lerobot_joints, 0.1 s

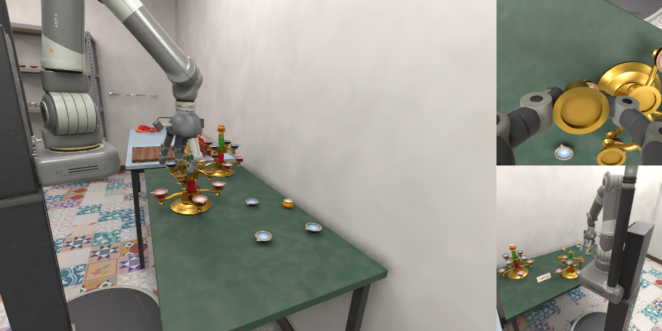R joints 81 2 41 136 -13 51 -147, 322 -208 225, -1 4 -100, -7 100 4, 24, tips 0 -25 175, 30 101 174, 0 22 177, -30 95 176. Torso joints 734. Base. Camera -24 -896 455, 64 71 -28, 75 -66 5
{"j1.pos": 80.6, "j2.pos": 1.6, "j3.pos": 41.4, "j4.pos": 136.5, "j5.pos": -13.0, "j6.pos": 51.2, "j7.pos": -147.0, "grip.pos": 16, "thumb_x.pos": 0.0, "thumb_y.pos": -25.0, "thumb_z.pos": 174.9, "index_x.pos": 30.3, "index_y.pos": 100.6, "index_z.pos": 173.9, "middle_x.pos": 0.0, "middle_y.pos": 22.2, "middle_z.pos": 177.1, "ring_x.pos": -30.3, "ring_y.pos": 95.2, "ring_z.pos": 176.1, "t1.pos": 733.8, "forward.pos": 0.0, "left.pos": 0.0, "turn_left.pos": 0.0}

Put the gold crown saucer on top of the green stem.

{"j1.pos": 75.7, "j2.pos": -1.7, "j3.pos": 44.9, "j4.pos": 134.9, "j5.pos": -10.8, "j6.pos": 56.4, "j7.pos": -155.5, "grip.pos": 6, "thumb_x.pos": 0.0, "thumb_y.pos": -17.2, "thumb_z.pos": 172.6, "index_x.pos": 30.3, "index_y.pos": 97.2, "index_z.pos": 175.4, "middle_x.pos": 0.0, "middle_y.pos": 7.5, "middle_z.pos": 172.2, "ring_x.pos": -30.3, "ring_y.pos": 95.1, "ring_z.pos": 176.1, "t1.pos": 733.8, "forward.pos": 0.0, "left.pos": 0.0, "turn_left.pos": 0.0}
